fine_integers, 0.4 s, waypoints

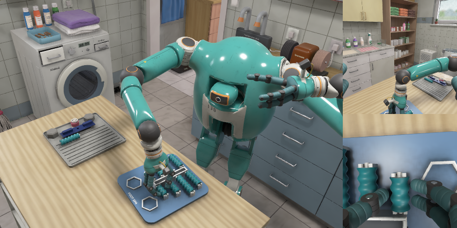R 579 -52 46, 3 23 -97, 90 -44 -7, 27, tips 0 -23 145, 12 21 146, -12 22 147. L 444 175 453, 46 -88 -7, -89 -46 -3, 126, tips 0 75 145, 12 -74 147, -12 -74 147. Base. Camera 1205 297 855, -73 -38 -56, -47 88 3
57854,-5243,4627,-25148,-15517,-2231,2707,0,-2254,14549,1151,2134,14628,-1152,2192,14681,44377,17512,45316,16058,-10106,15321,12610,0,7515,14544,1151,-7410,14652,-1151,-7410,14652,0,0,0

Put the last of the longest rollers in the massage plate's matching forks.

57757,-8376,9541,-25548,-15138,-2229,2874,0,-2354,14549,1151,2202,14626,-1151,2292,14681,44345,17541,45326,16055,-10108,15326,12610,0,7516,14543,1152,-7410,14652,-1151,-7410,14652,-2,-17,0
